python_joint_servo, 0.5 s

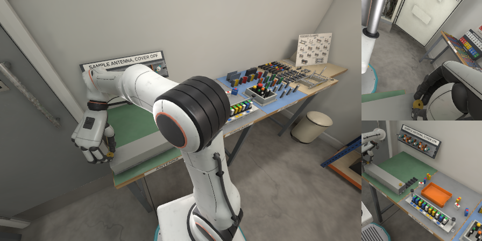R joints -30 14 94 -4 112 -160, 390 321 120, -1 1 -100, -85 53 1, 17, tips 21 45 177, 34 83 178, 9 82 178, -14 61 79, -31 59 72. Torso joints 394. Base. Camera 18 132 611, 67 -23 -71, -32 -95 0
arm.servo_j([-0.525, 0.243, 1.635, -0.062, 1.953, -2.785])
arm.gripper.move(0.017)
arm.move_thumb(0.021, 0.045, 0.177)
arm.move_index(0.034, 0.083, 0.178)
arm.move_middle(0.009, 0.082, 0.178)
arm.move_ring(-0.014, 0.061, 0.079)
arm.move_little(-0.031, 0.059, 0.072)
torso.move(0.394)
base.move(0.000, 0.000, 0.000)

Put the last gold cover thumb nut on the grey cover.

arm.servo_j([-0.526, 0.246, 1.650, -0.050, 1.931, -2.782])
arm.gripper.move(0.002)
arm.move_thumb(0.021, 0.054, 0.174)
arm.move_index(0.033, 0.080, 0.177)
arm.move_middle(0.009, 0.077, 0.176)
arm.move_ring(-0.015, 0.060, 0.080)
